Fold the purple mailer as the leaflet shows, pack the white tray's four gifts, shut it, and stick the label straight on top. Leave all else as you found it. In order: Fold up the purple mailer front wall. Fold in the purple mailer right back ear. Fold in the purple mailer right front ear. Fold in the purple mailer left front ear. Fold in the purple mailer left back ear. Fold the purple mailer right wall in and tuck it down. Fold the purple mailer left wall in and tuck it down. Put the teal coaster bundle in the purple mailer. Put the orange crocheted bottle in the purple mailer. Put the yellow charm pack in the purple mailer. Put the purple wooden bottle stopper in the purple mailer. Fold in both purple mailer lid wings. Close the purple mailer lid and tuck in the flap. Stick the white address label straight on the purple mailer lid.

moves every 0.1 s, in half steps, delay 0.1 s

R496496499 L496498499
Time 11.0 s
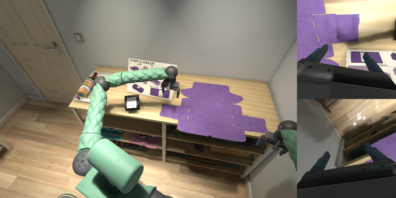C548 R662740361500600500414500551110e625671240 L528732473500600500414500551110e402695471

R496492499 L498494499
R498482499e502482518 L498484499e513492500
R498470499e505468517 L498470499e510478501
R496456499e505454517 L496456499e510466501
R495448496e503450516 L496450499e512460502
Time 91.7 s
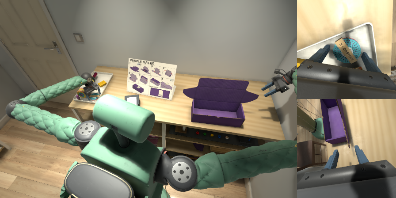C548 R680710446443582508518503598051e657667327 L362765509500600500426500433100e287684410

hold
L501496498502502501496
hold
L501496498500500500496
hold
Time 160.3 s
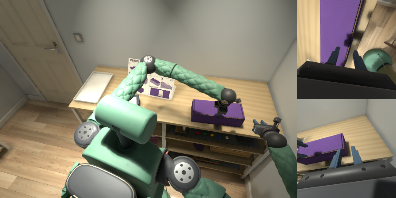C548 R652716395518547587598502479030e627693222 L603724424506596527481528406042e488653467

hold
hold
R496496499
hold
hold
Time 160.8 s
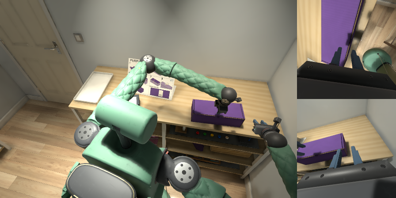C548 R652717395518547586598502479030e627693222 L603724424506596527481527406030e488653467

hold
hold
hold
B494498500
B483496500
B471493500
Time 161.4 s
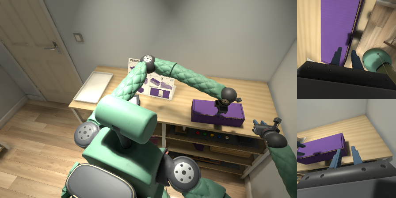C548 R652717393518547586598502479030e627693219 L603725422506596526481527406030e487653464

B461490500
B451488500
B444486500
B438485500
B435484500
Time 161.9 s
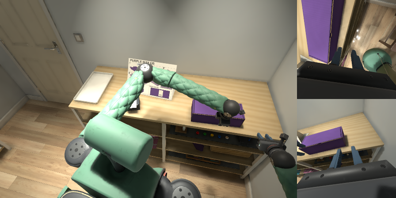C548 R647717366518547586598502479030e622693192 L598724394506596527481527406030e483653437

B436484500
B437484500
B441486500
B448488499
B457489499
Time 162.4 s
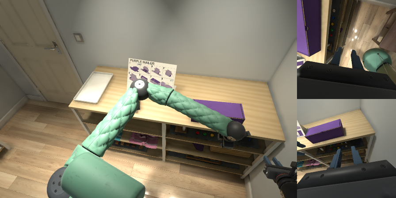C548 R641716333518547587598502479030e617693161 L592724362506596527481528406030e477653406

B467491500
B479495500
B491498500
hold
hold
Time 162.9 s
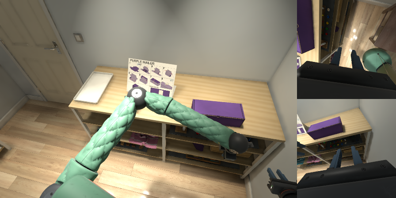C548 R639717324518547586598502479030e615693152 L590724353506596527481527406030e475654396

hold
hold
R496494494 L443510516474492514500
L392524542444484527500
L367528557428480530500
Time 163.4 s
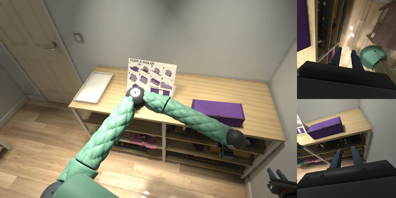C548 R639717324518547587598502479030e615693152 L580727357496599509485509402030e466661403

L369518547425480526500
L376504532424480522500
L384492522423480515500
L390480522422478510500
L395470526421474506500
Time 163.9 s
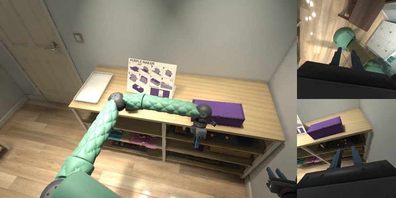C548 R639717324518547586598502479030e615693151 L550728366485581443505443418030e433689418

L399460532422470504500
L404454538423468500500e363600504
L411446542427462497500e362592493
L417440547429456498500
L426440554432452501500
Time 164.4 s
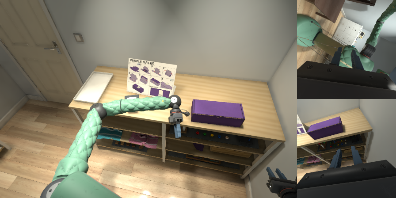C548 R639717325518547586598502479030e615693151 L526716376511529405522406473030e395714419

L432440559435448504500
L442446560440444508500
L453452562444440514500
L468462561450440520500
L478474562453438526500e388500462
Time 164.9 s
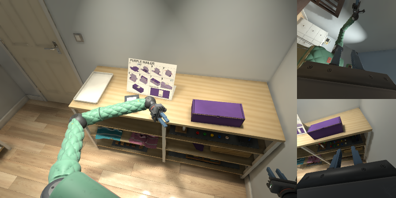C548 R639717324518547587598502479030e615693151 L514703391557486419528410535030e359725409

L490490558456436529500e399486466
L498502552461436533500
L503516552467436533500
L503524550473436533500
L502534549480436531500
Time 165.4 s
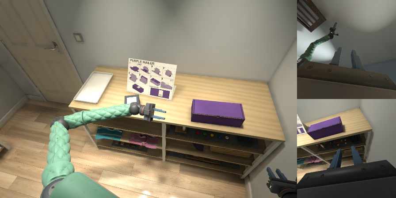C548 R639717324518547587598502479030e615693151 L514705405594489468517436575030e337717402

L496534554485434529500
L487536555491434524500
L476536555498434523500
L465538557503434520500
L454534558510436520500
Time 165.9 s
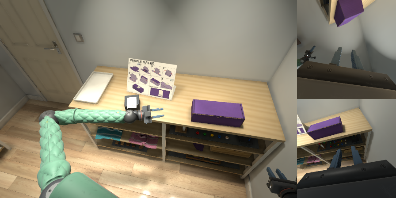C548 R639717324518547587598502479030e615693151 L510715420596509527483441579030e331700402

L441534558515434522500
L430530558519434524500
L419532556522434527500
L409530553525436532500e521500512
L397530546529436538500e523498512
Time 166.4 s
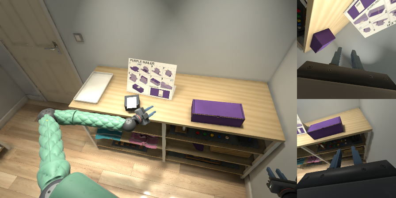C548 R639717325518547586598502479030e615693151 L491724435562518577460423550030e332698403

L389528539530438542500e521500512
L384528533527440548500e519504511
L382528528524442553500e524506511
L387524519521446554500e517504510
L400520511516454550500e518504509
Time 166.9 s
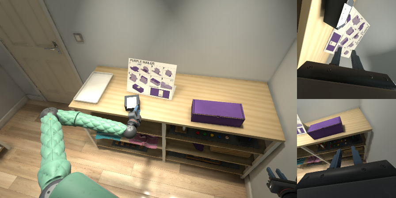C548 R639717325518547586598502479030e615693151 L462732443509512599483402513030e335698405

L432512506511470536500e511502506
L465506502506484519500
hold
L497498501499498502500
hold
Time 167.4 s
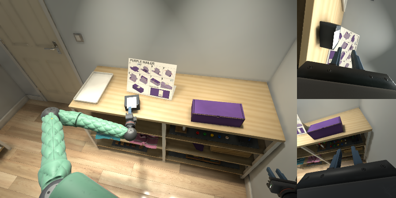C548 R639717324518547586598502479030e615693151 L453734444492507599499400507030e336698405

L498498499
hold
hold
hold
L498500499
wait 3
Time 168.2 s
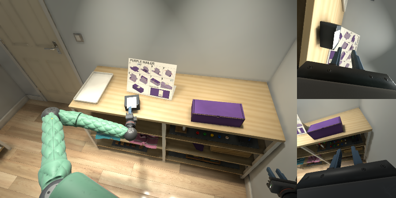C548 R639717325518547586598502479030e615693151 L453734444492507599499400507030e336698405

L497534516506500500500
L494566536510500501500e518528504
L491574554510500501500
L492552563508500501500
L493526561
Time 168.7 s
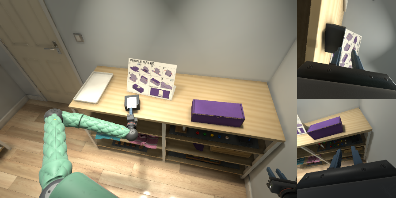C548 R639717325518547586598502479030e615693151 L452748456492500600500400500030e338703406

L493506555
L494498534e503492503
hold
hold
L499498497500500500495
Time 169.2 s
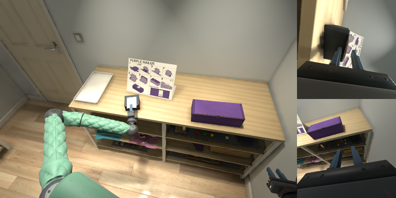C548 R639717324518547587598502479030e615693151 L451748462492500600500400500030e338702406

L498498499
L498498499500500500495
L496498499500500500495
hold
L498498499500500500495
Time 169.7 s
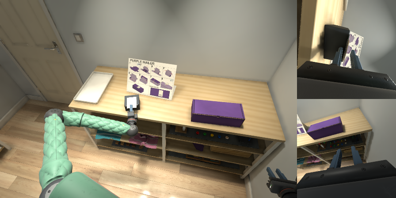C548 R639717325518547586598502479030e615693151 L451748462492500600500400500020e338702406

L498498499500500500495
hold
L496498499500500500495
hold
L498496499500500500497
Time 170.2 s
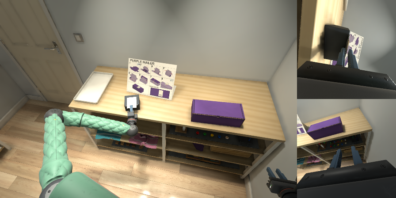C548 R639717325518547586598502479030e615693151 L451748462492500600500400500010e338702406

hold
L498498499501500498497
hold
L497496497
L498486482500500500500
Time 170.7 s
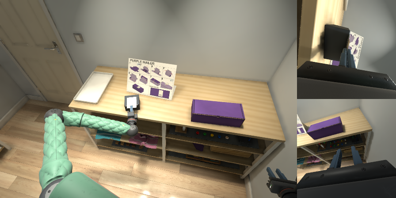C548 R639717325518547586598502479030e615693151 L451748462492499600500400499000e338702406

L499474468
L501452462
L500436470e499478502
L500424477e495468502
L499424480e497470501
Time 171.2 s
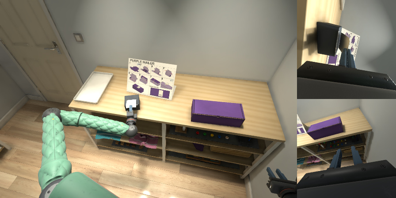C548 R639717324518547587598502479030e615693151 L452735455492500600500400500000e336698405

L498450489
L498478495
hold
hold
R496496547495486496497 L552486491500502500500
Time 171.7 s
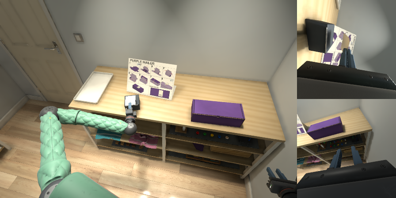C548 R639717325518547586598502479030e615693151 L452729453492500600500400500000e335695405

R493498597489472494494 L605474484500506500500e600504548
R495502628487466495500 L638470483500508500500e629496556
R494502623487466495497 L633470484500506500500e627500548
R489494619487466493500 L631462477500508500500e630500540
R487492614488466492497 L626462475501508498500e624498534
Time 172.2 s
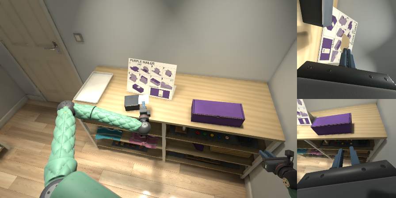C548 R638718354496556583600497507021e634685182 L484723449498500600501400500000e364695417

R486492616488466492500 L625462477501508498500e626494528
R490496617487466493496 L626468479500508500500e629498520
R489498619487466493500 L633472479500508500500e631502515
R488500617487468493500 L630480481500508500500e633502507
R481498614489468494500 L631486479500508500500e629506501
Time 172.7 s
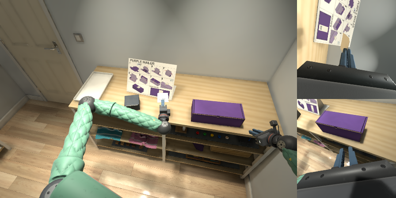C548 R636718385475566571592493538014e645678219 L519716444504500600500400500000e396694422

R474494616489466494495 L631490477500508500500e629512495
R472496613489468494500 L629502478500508500500e627516488
R469498616487468493500 L633510477501508498500e629514482
R472500613488470492500 L631516479501508498500e628520475
R472498613488468492500 L631518479500508500500e623522470
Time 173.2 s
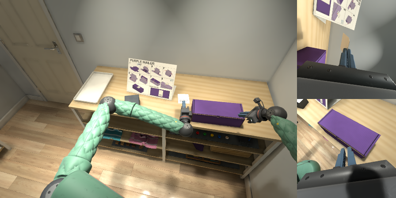C548 R630719416460574554576495565008e644674259 L554717439510500599500400500000e428696419

R472498615489468494500 L631520479500508500500e622528463
R470498615489468494492 L631520479500508500500e622526456
R472502609489470494500 L626520479500508500500e619526451
R474498603490472492500 L622516480500508500500e614524447
R480496569493480495500 L616518484500508500500e609526443
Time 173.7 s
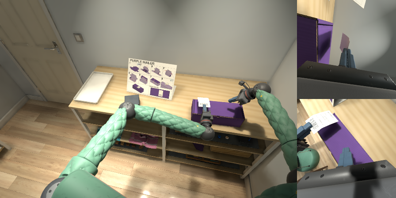C548 R623720448451581531553500585000e630673301 L592723434517500599500400500000e458700408

R491494524497492497500 L607520487500506500500e597526441
R501494496 L597520490500504500500e592528439
L583518493e585522441
L552514502e556520456
L521508505
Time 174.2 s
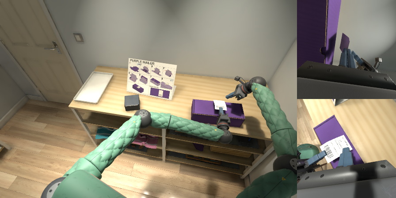C548 R623719449450582530551500586000e627672306 L612728432518499598500400499000e478704396

hold
R496496501
hold
L499496497
hold
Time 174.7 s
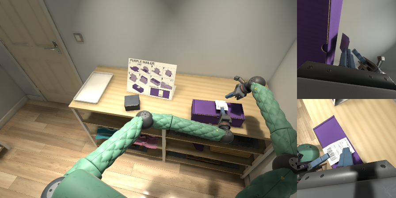C548 R623719449451582530551500586000e627672306 L613729433519500598500400500000e479704395

hold
L496496501
L496494501
hold
hold
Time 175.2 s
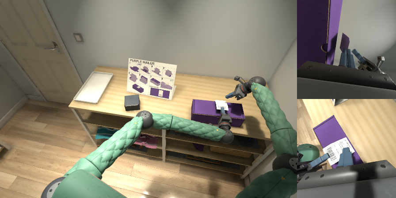C548 R623720449451582530551500586000e627672307 L613729433519500598500400500000e479704395

hold
R489510502 L494506494
R479526505 L493516489
R472534507 L494522492
R475532504 L497520497
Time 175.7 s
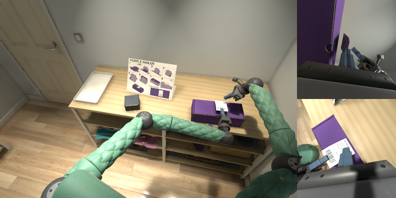C548 R620724450451582530551500586000e627675307 L613732432519500598500400500000e479706395

R480530501 L495520496
R485532499 L496518494
R490534499 L496516494
R494536498 L498512495
R498532499 L497506497
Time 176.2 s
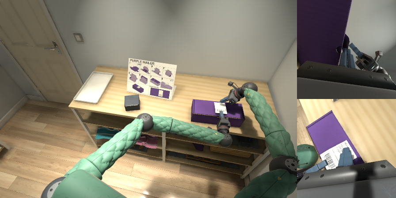C548 R617734451451582530551500586000e627679308 L612737431519500598500400500000e479710394

R498524499
R498520499
R498512499
R496504499
hold
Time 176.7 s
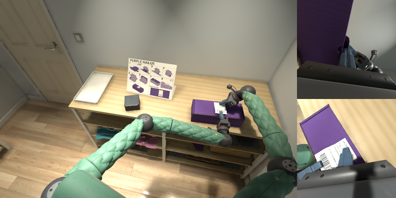C548 R617739451451582530551500586000e627682308 L612737431519500598500400500000e479710394

R496500499
hold
L497500497500502500509
L497496497
L497494497
L499498497
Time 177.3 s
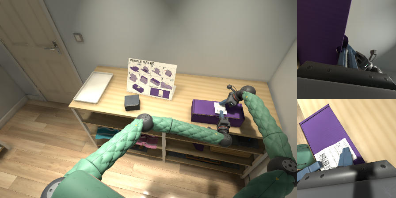C548 R617739451451582530551500586000e627682308 L612736431519499598500400500007e479709394

L498500495
L492500469e512506491
R496498499 L480498444e503504497
R496488494 L454486439
R493478489 L426470457
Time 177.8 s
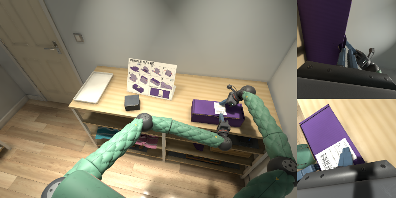C548 R617739451451582530551500586000e627682308 L608736422520500598500400500008e476709396

R491476478 L403460474
R489484466e507498487 L400458483e434488542
R491500461 L433470491e459490526
R493508466 L474486495
R496518475
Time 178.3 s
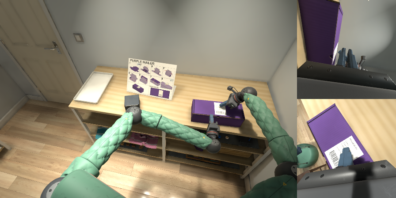C548 R615737443451582530552499586000e631680300 L591730418520500598500400500008e463705405

R497518484
R493512489 L496496501
R493500489
R493488485
R491480478
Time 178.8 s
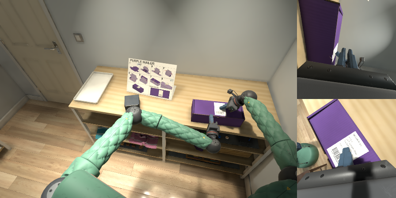C548 R615739440451582530551500586000e633680297 L591730419520500598500400500008e463705405

R490482462
R488496449
R491508459
R493516478
R493512489
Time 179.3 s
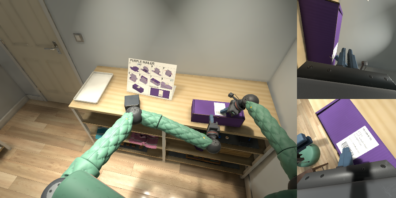C548 R613740431451582530551500586000e637680288 L591729418520500598500400499008e463705405

R494504492
hold
hold
hold
hold
R503472492498500499510 L469472504500500500516
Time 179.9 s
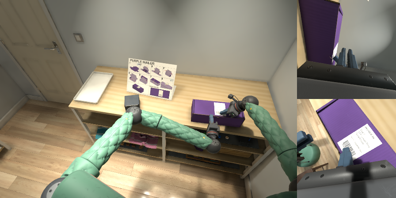C548 R613740430451582530551499586000e637681287 L591730418520500598500400500008e463705405

R510442484498500499515e498480499 L441448511500500500532
R525420464e505474485 L423434515
R538422446500500500517e511478464 L430438511
R553426436 L457462506
R557424435500500500513 L485482501
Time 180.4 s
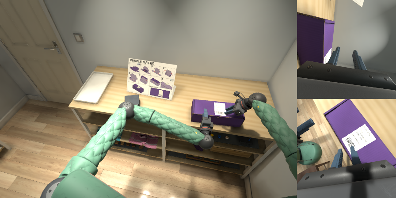C548 R620725422451582530552500586027e641673276 L577718421520500598500400500040e449698413

R555428435 L498498499
R549434441
R528454463
hold
R494496498
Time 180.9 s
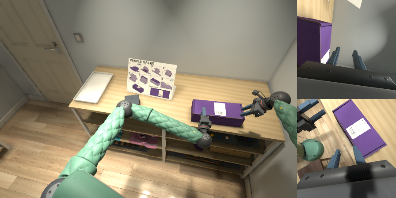C548 R632711409451582530552500586040e643670266 L576717421520500598500400500040e448698413

hold
hold
hold
hold
R497494497 L499496497
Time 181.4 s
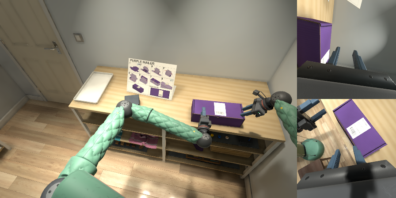C548 R632711408451582530552500586040e643670265 L576717421520500598500400500040e449698413

hold
hold
hold
hold
hold
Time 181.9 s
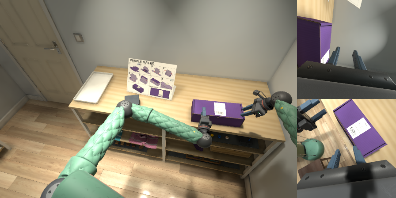C548 R632711408451582530552500586040e643670265 L576717421520500598500400500040e449698412

hold
hold
hold
hold
hold
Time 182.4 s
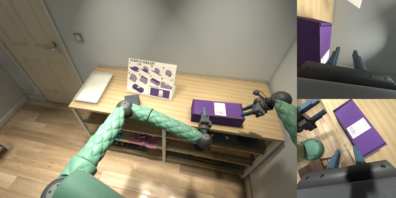C548 R632711408451582530552500586040e643670265 L576717421520500598500400500040e449698412

done
